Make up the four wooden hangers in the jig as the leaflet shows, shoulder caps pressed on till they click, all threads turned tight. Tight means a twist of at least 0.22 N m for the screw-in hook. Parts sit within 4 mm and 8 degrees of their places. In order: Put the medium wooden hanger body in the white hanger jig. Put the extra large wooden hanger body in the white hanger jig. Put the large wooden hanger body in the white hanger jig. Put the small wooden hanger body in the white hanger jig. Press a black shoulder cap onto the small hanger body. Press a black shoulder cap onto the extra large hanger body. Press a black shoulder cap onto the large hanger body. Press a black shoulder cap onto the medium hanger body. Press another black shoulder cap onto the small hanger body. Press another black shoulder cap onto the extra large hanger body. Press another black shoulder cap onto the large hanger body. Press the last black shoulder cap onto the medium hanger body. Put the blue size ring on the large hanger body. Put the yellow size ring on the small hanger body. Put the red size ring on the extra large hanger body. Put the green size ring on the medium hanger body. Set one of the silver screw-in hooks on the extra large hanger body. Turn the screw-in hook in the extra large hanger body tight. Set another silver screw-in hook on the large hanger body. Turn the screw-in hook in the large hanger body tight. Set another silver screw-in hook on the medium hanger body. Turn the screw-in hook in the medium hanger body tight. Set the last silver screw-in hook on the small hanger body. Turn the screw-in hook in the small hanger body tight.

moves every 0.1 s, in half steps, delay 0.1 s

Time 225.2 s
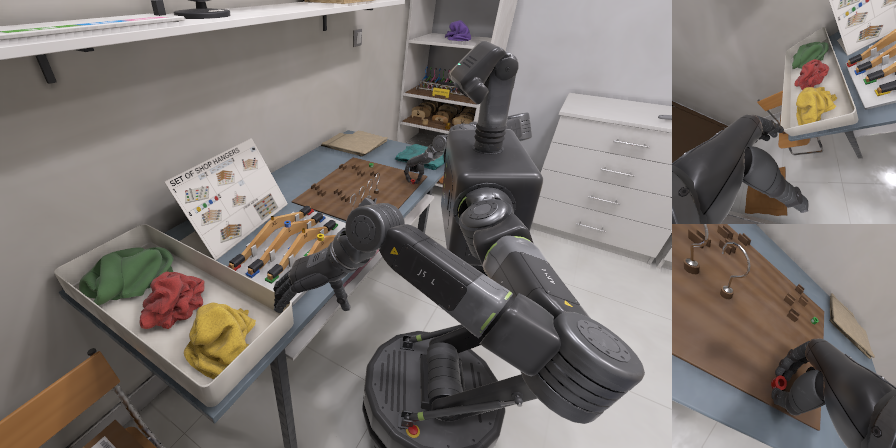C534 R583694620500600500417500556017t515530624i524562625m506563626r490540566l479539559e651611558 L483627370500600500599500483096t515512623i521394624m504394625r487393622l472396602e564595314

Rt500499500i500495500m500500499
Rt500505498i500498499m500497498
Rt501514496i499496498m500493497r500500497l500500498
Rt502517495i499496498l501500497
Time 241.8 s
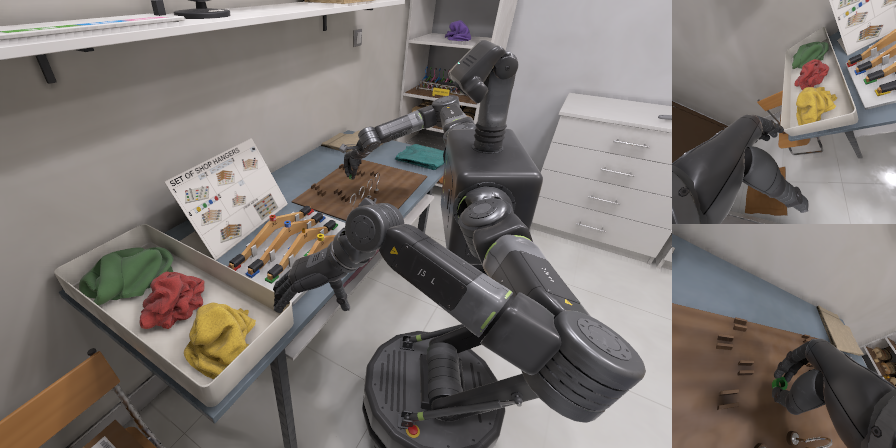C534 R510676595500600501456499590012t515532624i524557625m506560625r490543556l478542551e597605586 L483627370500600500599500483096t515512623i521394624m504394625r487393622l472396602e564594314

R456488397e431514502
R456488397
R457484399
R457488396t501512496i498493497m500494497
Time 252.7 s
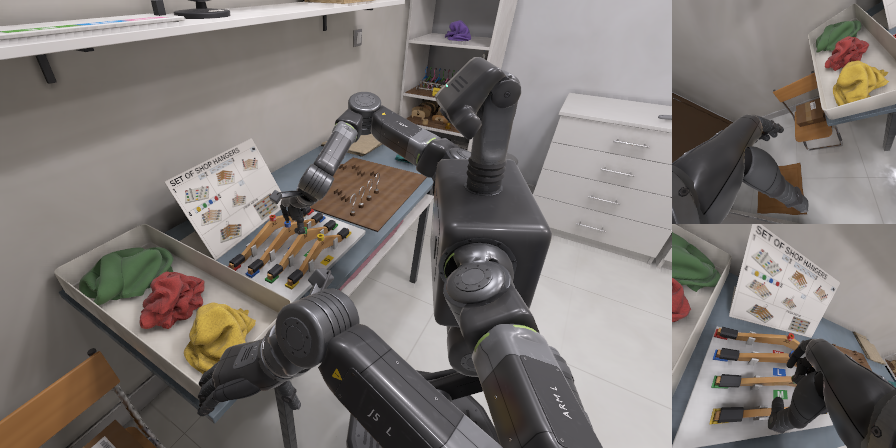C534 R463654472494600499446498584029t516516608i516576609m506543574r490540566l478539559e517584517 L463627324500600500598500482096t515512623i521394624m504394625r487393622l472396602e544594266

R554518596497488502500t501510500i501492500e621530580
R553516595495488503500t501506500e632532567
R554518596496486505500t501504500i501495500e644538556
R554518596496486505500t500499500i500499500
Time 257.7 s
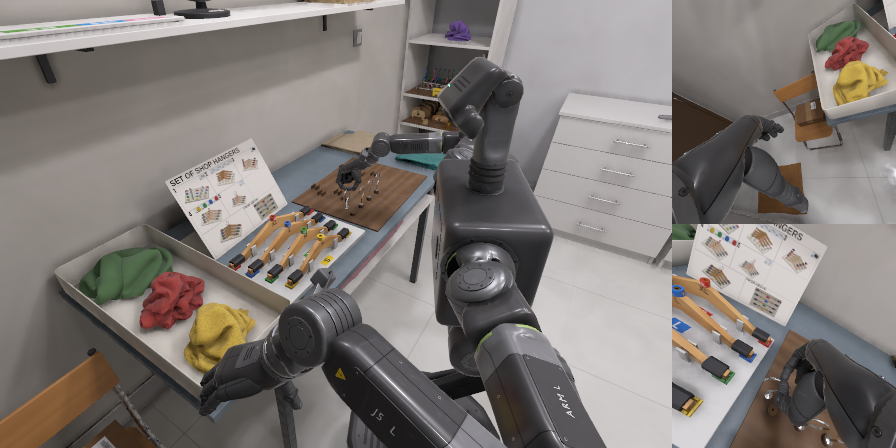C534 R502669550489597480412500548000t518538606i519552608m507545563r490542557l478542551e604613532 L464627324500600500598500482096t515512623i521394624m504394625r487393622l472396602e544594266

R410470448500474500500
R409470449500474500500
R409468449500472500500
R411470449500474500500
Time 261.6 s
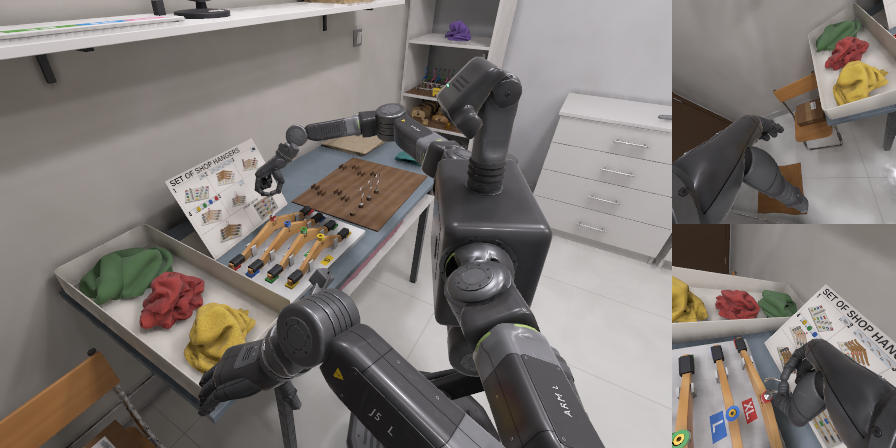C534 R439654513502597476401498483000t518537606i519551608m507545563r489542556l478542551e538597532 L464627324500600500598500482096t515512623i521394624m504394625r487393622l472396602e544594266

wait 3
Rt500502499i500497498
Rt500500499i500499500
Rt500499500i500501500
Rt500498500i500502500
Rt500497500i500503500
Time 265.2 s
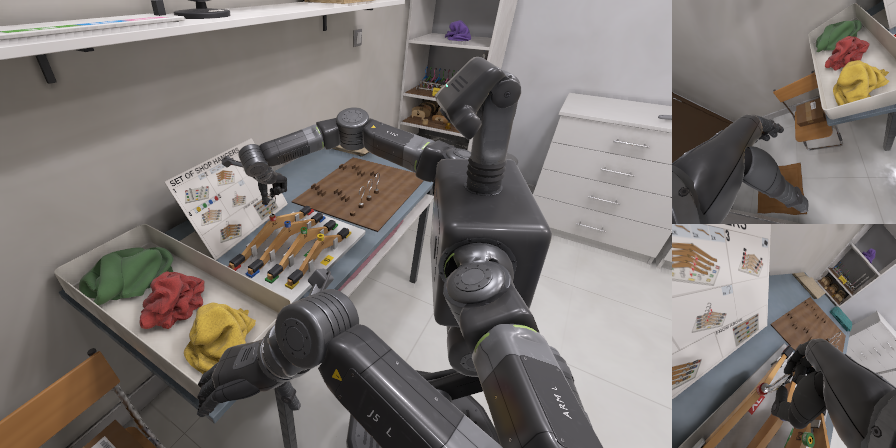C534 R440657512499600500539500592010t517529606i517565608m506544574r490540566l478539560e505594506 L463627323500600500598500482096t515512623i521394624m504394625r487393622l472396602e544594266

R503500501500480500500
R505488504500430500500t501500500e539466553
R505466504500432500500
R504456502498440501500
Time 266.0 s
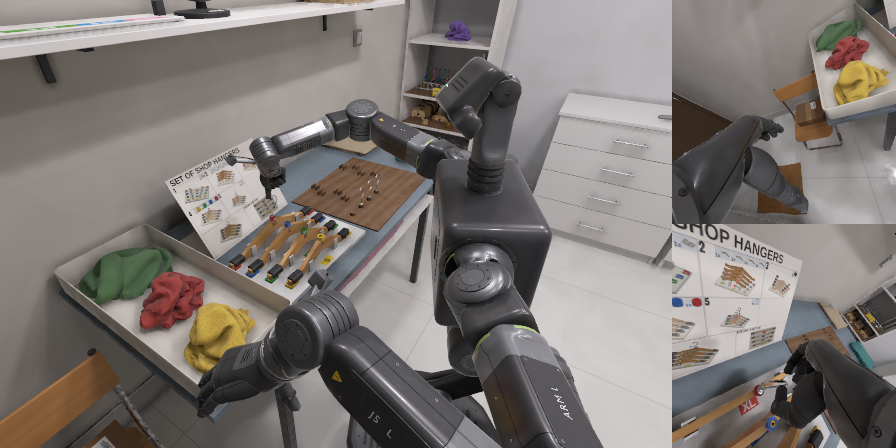C534 R440652512500600501485499599010t518530606i518565608m506544574r490540566l478539560e516589517 L463628323500600500598500482096t515512623i521394624m504394625r487393622l472396602e544594266

R501498504498386501500e585508560
R499498503500390500500
R498498501500398500500
R498500501498404501500
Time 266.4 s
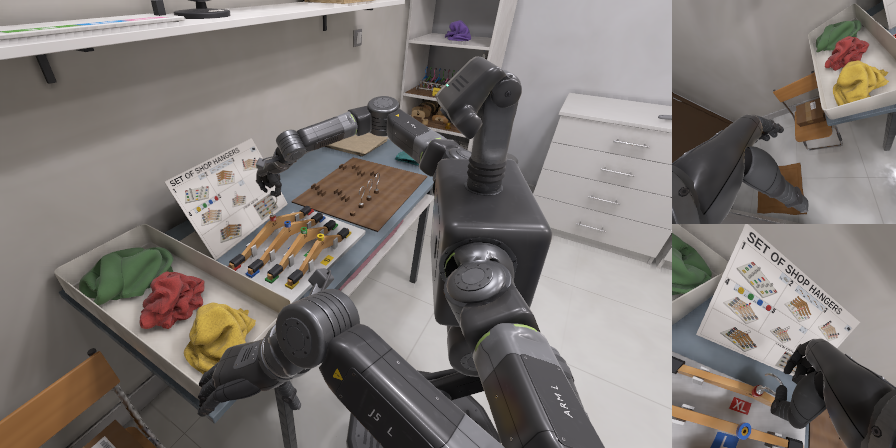C534 R440651513501600501418500557010t518530606i518565608m506544574r490540566l478539560e532591529 L464627324500600500598500482096t515512623i521394624m504394625r487393622l472396602e544594266

R497498502498414501500
R498498504498420501500
R497500502498424501500e501512502
R497498502498424501500
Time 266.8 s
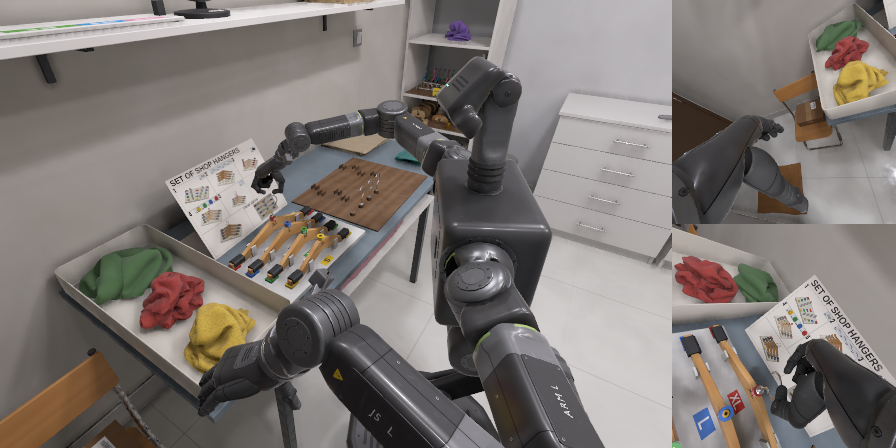C534 R439651513501600501400501496010t518530606i518565608m506544574r490540566l478539560e539595532 L464627324500600500598500482096t515512623i521394624m504394625r487393622l472396602e544594266

R497498499500422500500e474540491
R499500498500420500500
R500502500500412500500
R499500498500404500500
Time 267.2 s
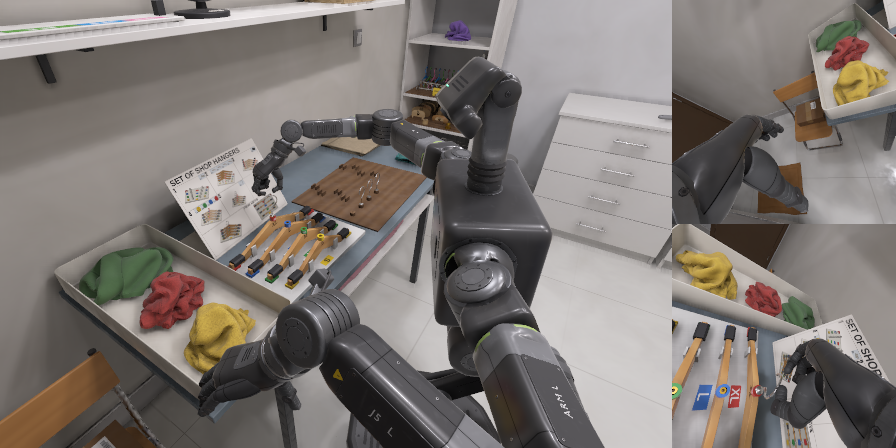C534 R439652513501600501417501444010t518530606i518565608m506544574r490540566l478539560e534601530 L464627324500600500598500482096t515512623i521394624m504394625r487393622l472396602e544594266

R499516496500422500500
R501536497500456500500
R502534503500514500500
R503516505502568499500e564496543
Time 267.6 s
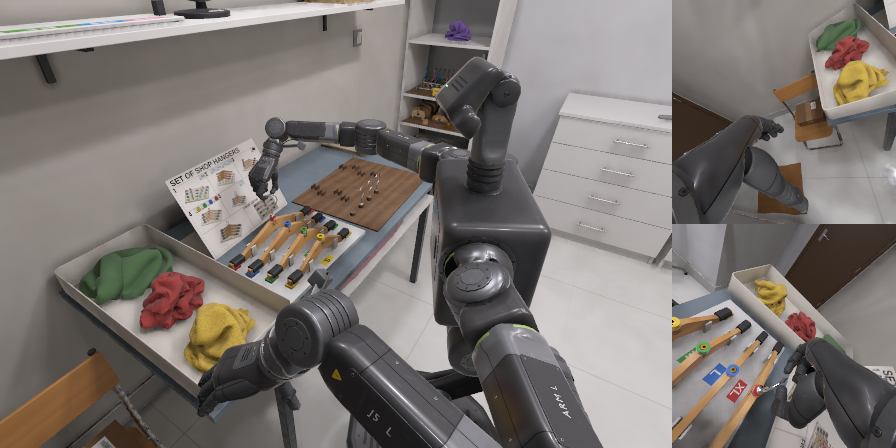C534 R438655512500600500456500410010t518530606i518565608m506544574r490540566l478539560e521606522 L463627323500600500598500482096t515512623i521394624m504394625r487393622l472396602e544594266

R505500504500592500500e581474551
R506496501499590503500t500500501
R503496501499584503500
R500496500499578503500i500499499
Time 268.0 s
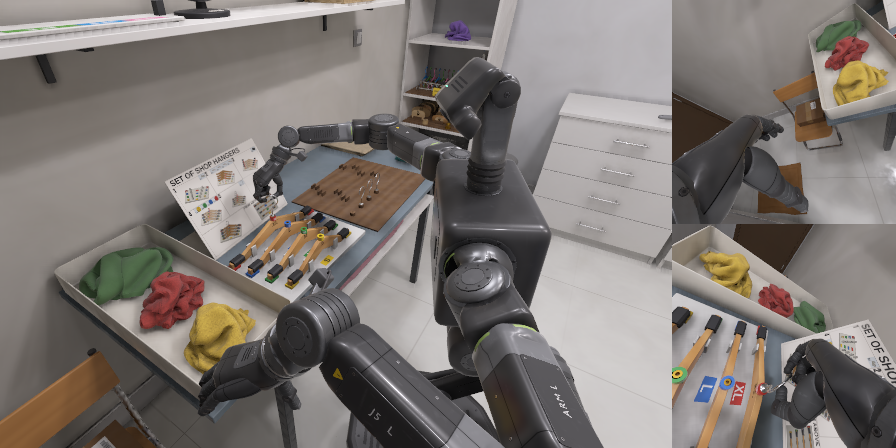C534 R439658513501600501416501446010t518529606i518565608m506544574r490540566l478539560e534603531 L464627324500600500598500482096t515512623i521394624m504394625r487393622l472396602e544594266

R500498500499576503500e516468506
R503498501498574501500
R504498499500576500500e494468495
R502498499500578500500
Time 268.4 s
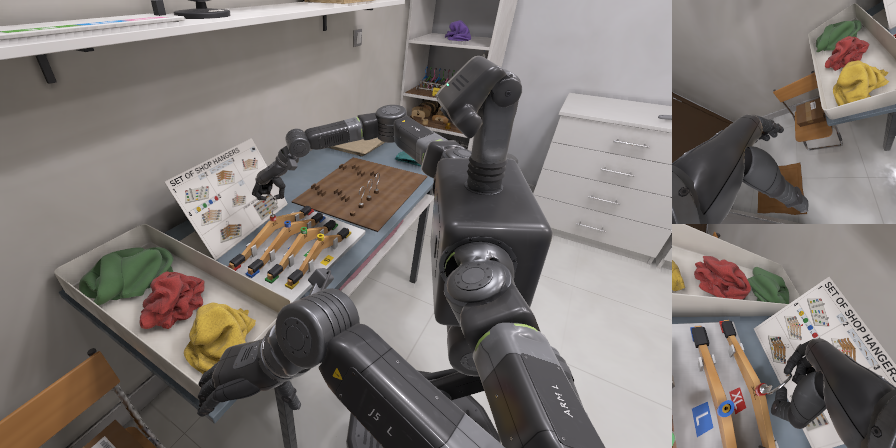C534 R439657513500600500400500498010t517529607i518564608m506544574r490540566l478539560e539597532 L463627324500600500598500482096t515512623i521394624m504394625r487393622l472396602e545594266

R500496500500582500500
R502498499500594500500t500501499
R502500499500604500500e435488462
R502498496500608500500i499500500
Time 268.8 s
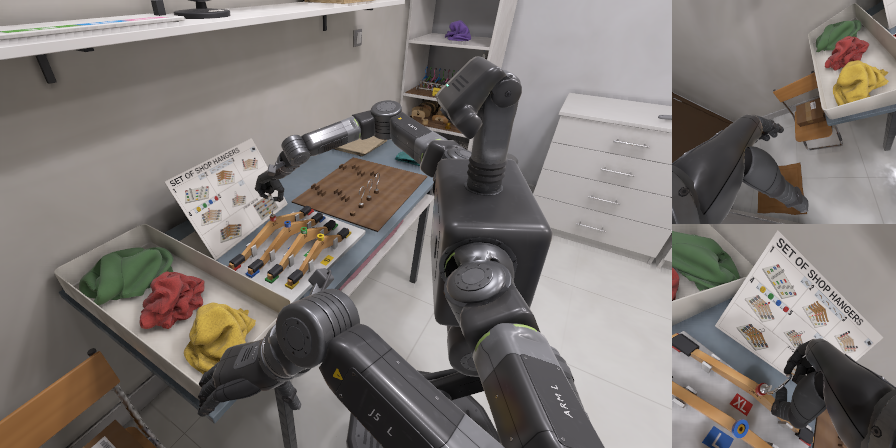C534 R440658513500600500422500563010t517529607i518564607m506544574r490540566l478539560e529593527 L464627324500600500598500482096t515512623i521394624m504394625r487393622l472396602e544594266

R502498496502608499500t501500499
R502498496502608499500e418500435
R502500496499608498500t502500500
R501498494499608498500
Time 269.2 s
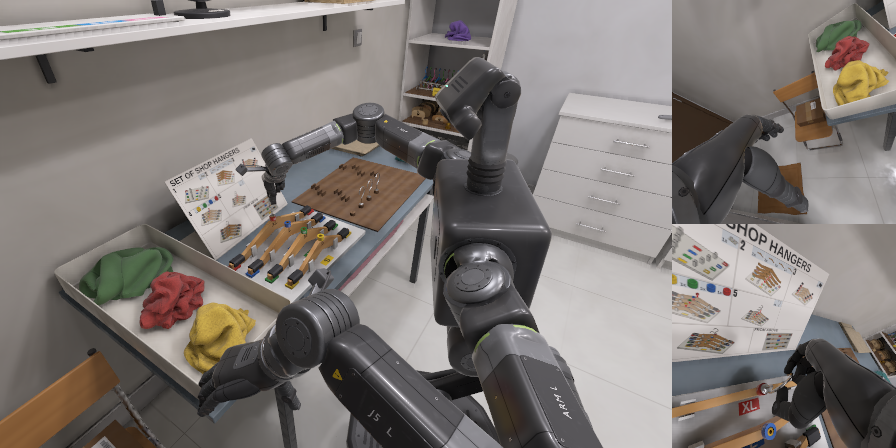C534 R440658513499600500478500598010t516530606i518565608m506544574r490540566l478539560e517593519 L463627323500600500598500482096t515512623i521394624m504394625r487393622l472396602e544594266

R504502495499608498500
R503500493499606498500e433526417
R503500493498572497500
R502498496499498498500i500499500
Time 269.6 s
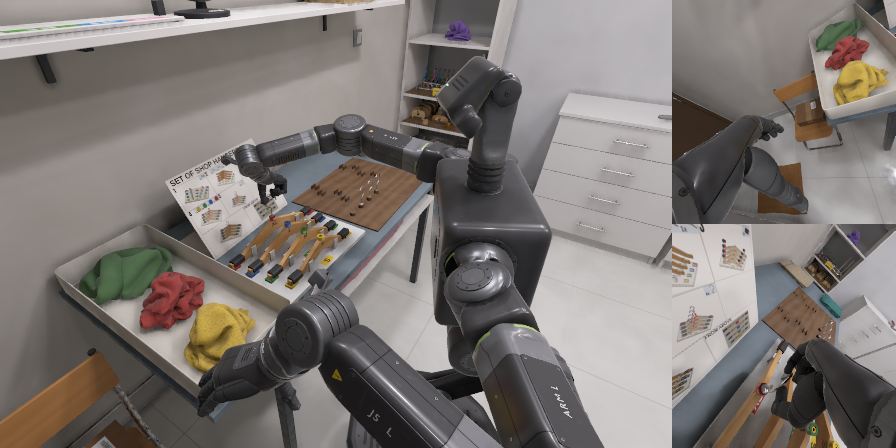C534 R440658513499600501552500586010t517530606i517565608m506544574r490540566l478539560e504598504 L463627323500600500598500482096t515512623i521394624m504394625r487393622l472396602e544594266

R504494502499438498500t501499500
R506472505500430500500
R504458502500442500500t499500500e537462540
R501468502500426500500e547464547
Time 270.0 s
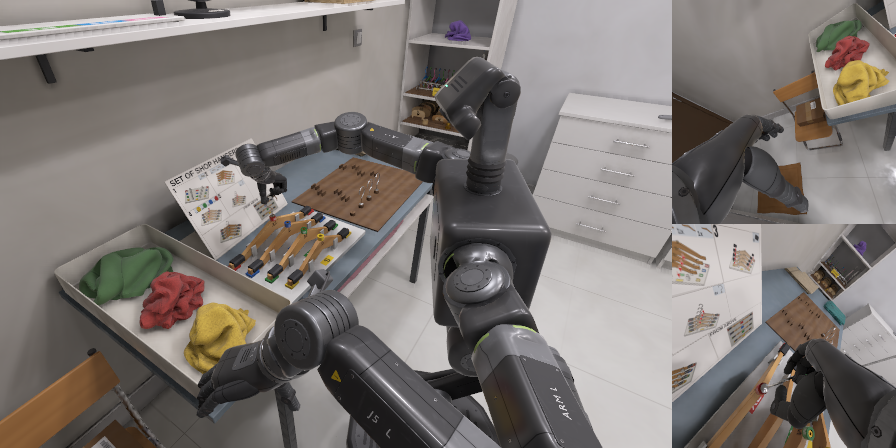C534 R440656512500600501532499595010t518529606i518564608m506544574r490540566l478539560e507595508 L463627323500600500598500482096t515512623i521394624m504394625r487393622l472396602e545594266

R499488503499402498500e567486565
R501498504499390498500e579502572
R501498504498386501500
R499498503498386501500
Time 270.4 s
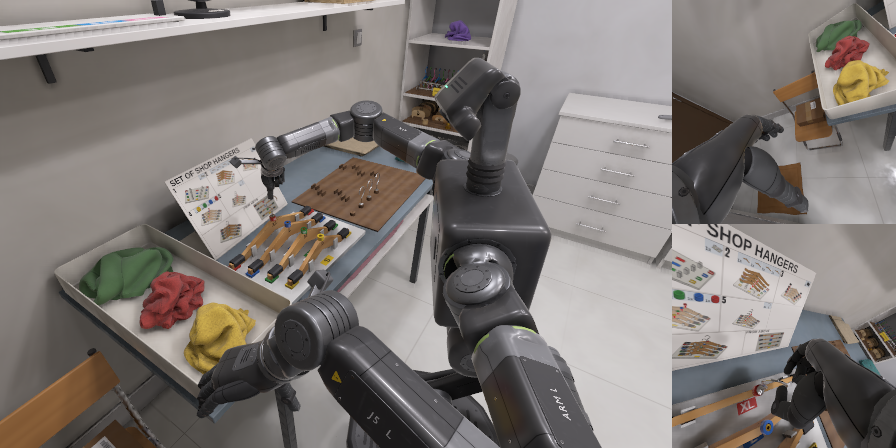C534 R440652513501600501459500591010t517529606i518564608m506544574r490540566l478539560e524592524 L463627323500600500598500482096t515512623i521394624m504394625r487393622l472396602e544594266

R499498503498390501500e577510549
R498498501500396500500
R498498501498406501500
R497500502498412501500
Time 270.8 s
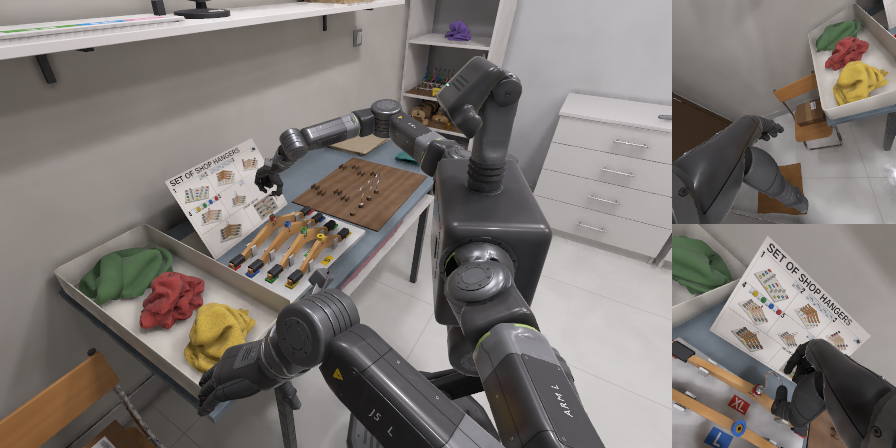C534 R439652513501600501410500544010t517529606i518564608m506544574r490540566l478539560e535593530 L464627324500600500598500482096t515512623i521394624m504394625r487393622l472396602e544594266

R496498505498418501500
R497498502498422501500
R498500501498422501500
R497498499498420501500e474536491
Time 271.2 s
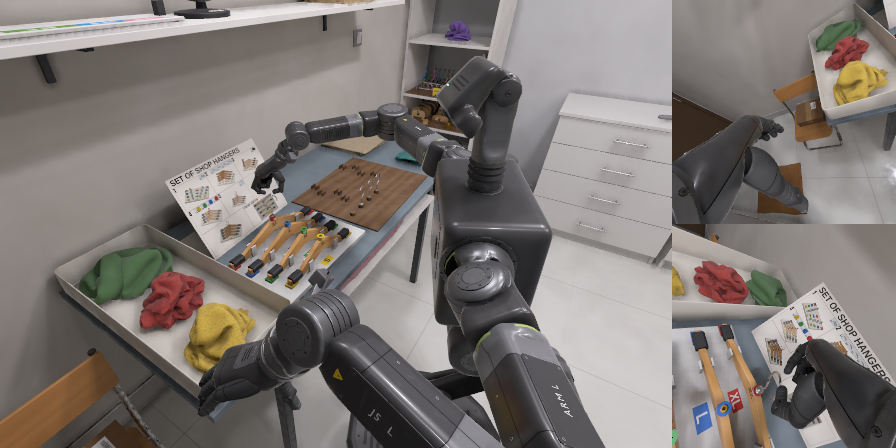C534 R439652513501600501401501485010t517529606i518564608m506544574r490540566l478539560e539597532 L464627324500600500598500482096t515512623i521394624m504394625r487393622l472396602e544594266

R497498499500416500500e458550481
R499500498500408500500
R501502497500400500500
R501518497500422500500
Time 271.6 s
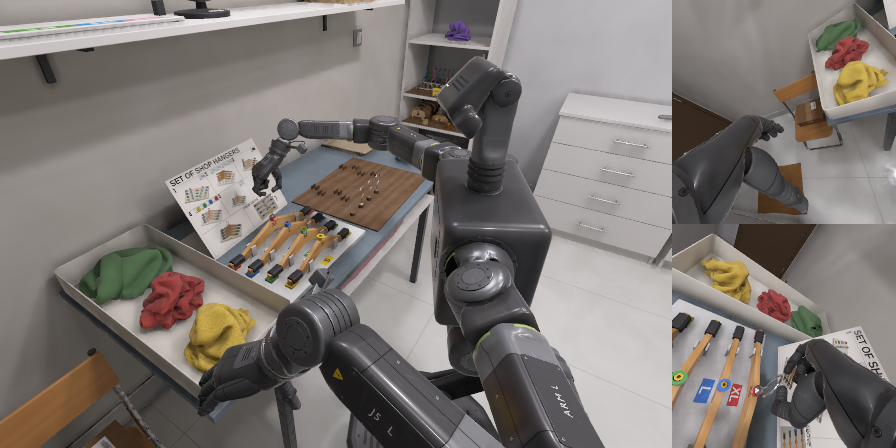C534 R439651513500600500427500431010t517529606i518564608m506544574r490540566l478539560e531605529 L463627324500600500598500482096t515512623i521394624m504394625r487393622l472396602e544594266

R501538497500458500500
R503534501502484499500
hold
R501500502
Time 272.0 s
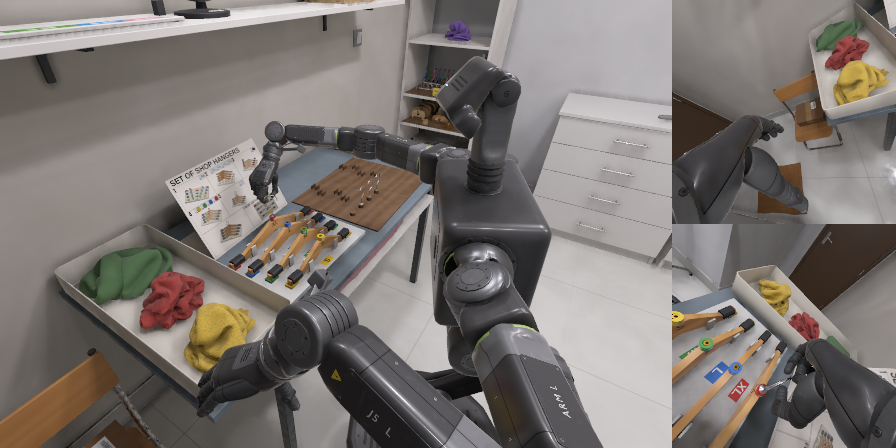C534 R438657512500600500458500409010t517529606i518564608m506544574r490540566l478539560e521609522 L463628323500600500598500482096t515512623i521394624m504394625r487393622l472396602e544594266

hold
hold
R502498503500542500500
R502498503500584500500
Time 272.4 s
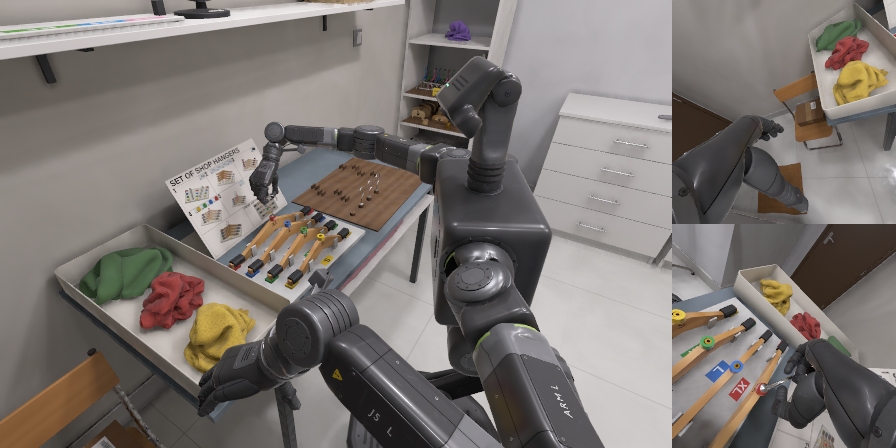C534 R438658512500600500458500409010t517529606i518564608m506544574r490540566l478539560e520609521 L463627323500600500598500482096t515512623i521394624m504394625r487393622l472396602e544594266

R506498505499598503500
R504496502499592503500
R503496501499586503500e549474525
R502496499499582503500
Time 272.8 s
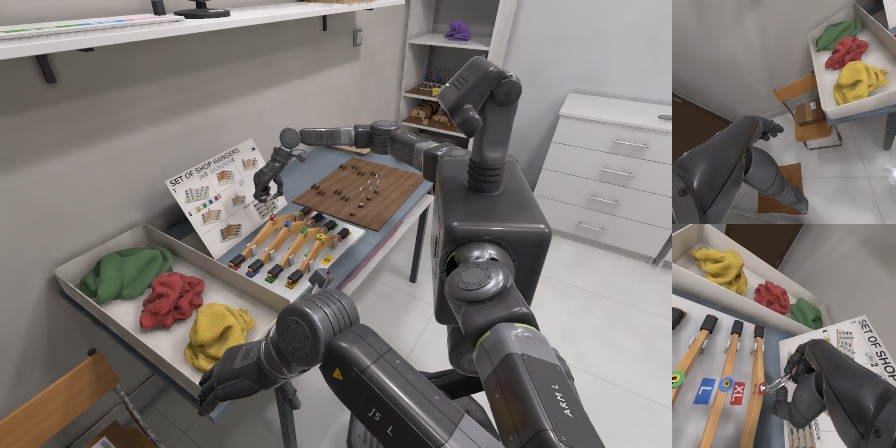C534 R439658513501600501413501451010t517529606i518564608m506544574r490540566l478539560e535608531 L464627324500600500598500482096t515512623i521394624m504394625r487393622l472396602e544594266

R502496499498580501500i500501500
R502498499498582501500t501500501
R503498501500586500500
R503498501500590500500
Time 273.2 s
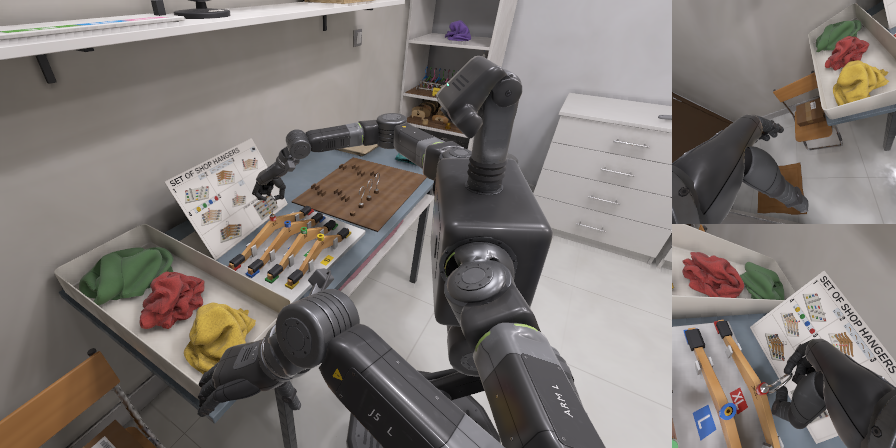C534 R439658513500600500400500506010t517529606i518565608m506544574r490540566l478539560e539604533 L463627324500600500598500482096t515512623i521394624m504394625r487393622l472396602e544594266

R502498499500596500500i500499500
R502500499500606500500
R502500499500610500500t502500499
R501500497502608499500e419500446
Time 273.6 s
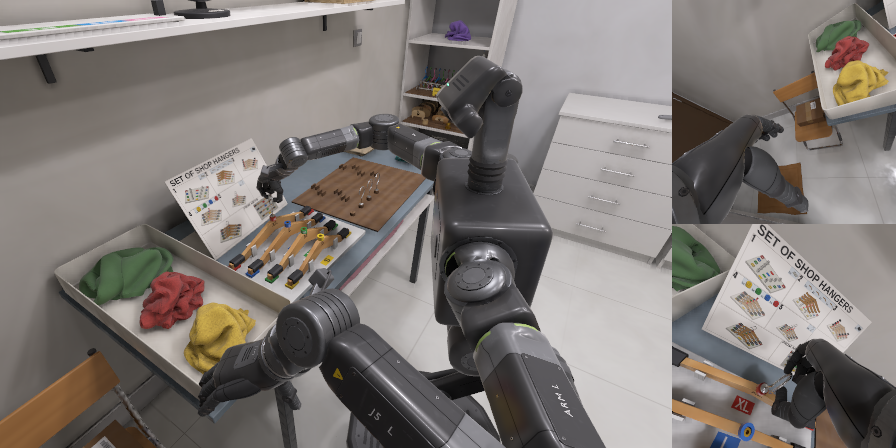C534 R440658513499600499434500575010t517529607i518565608m506544574r490540566l478539560e527604527 L464627324500600500598500482096t515512623i521394624m504394625r487393622l472396602e544594266

R502500496501608497500
R502498496501608497500
R504500495499608498500
R503502493499608498500e427494419
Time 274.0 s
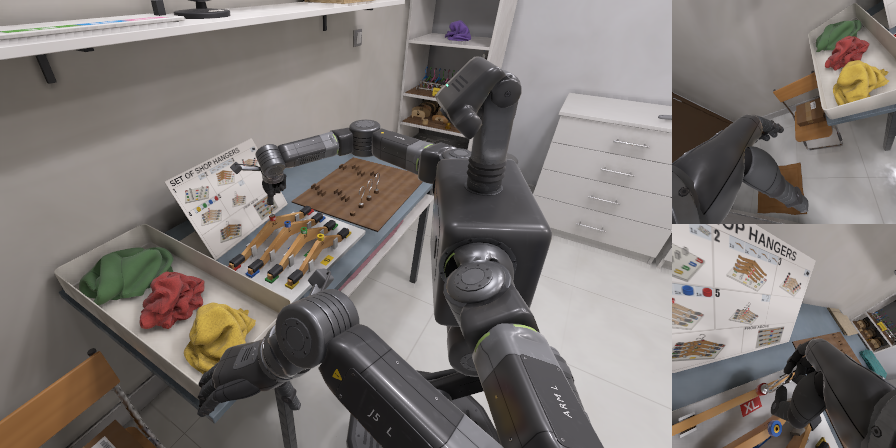C534 R440658513499600500495500600010t518529606i518565608m506544574r490540566l478539560e515605517 L463627323500600500598500482096t515512623i521394624m504394625r487393622l472396602e544594266

R503502493498606497500e430476412
R502496496501580497500i500499499
R502496499502506499500i499499499e497486492
R504494502500440500500e533478548
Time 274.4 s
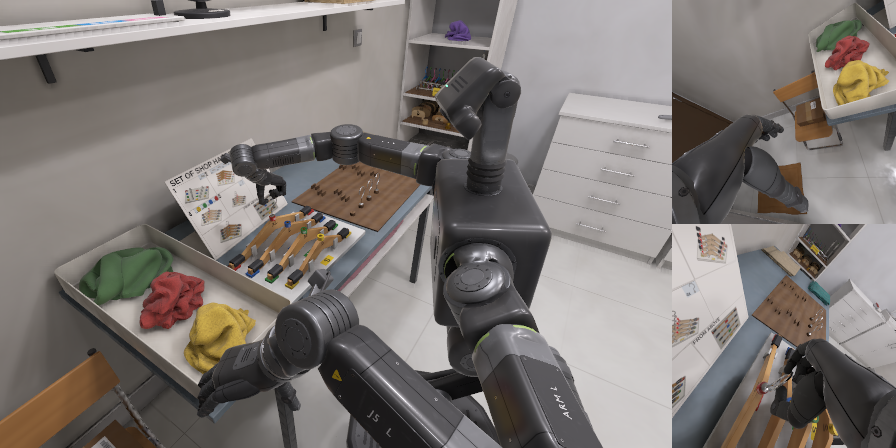C534 R440658512500600500561500579010t518529606i518565608m506544574r490540566l478539560e502603502 L463628323500600500598500482096t515512623i521394624m504394625r487393622l472396602e544594266

R508474504499430498500t499500500
R505458504499442498500
R499466503498428501500i500500501
R499488503498404501500
